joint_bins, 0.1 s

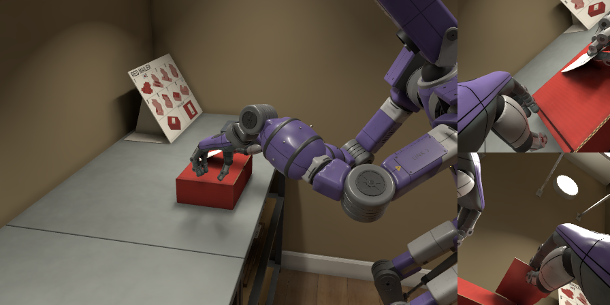R joints 59 12 -46 100 -71 -55 85, 644 -35 925, 94 -6 -33, 33 -11 94, 0, tips 16 43 123, 20 53 125, 4 52 125, -12 46 120. L joints 94 32 -47 88 51 -67 16, 673 111 909, 15 -9 -98, -89 41 -18, 34, tips 15 -23 124, 21 -71 125, 4 -72 125, -12 -72 122. Torso joints 331. Base. Camera 543 1144 1385, 8 -92 -37, -100 -8 0

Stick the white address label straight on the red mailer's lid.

126 128 126 124 122 128 135 0 128 128 128 128 128 128 128 128 128 128 128 128 137 116 124 114 123 120 135 78 128 125 128 128 131 128 128 132 128 128 130 128 129 128 128 128
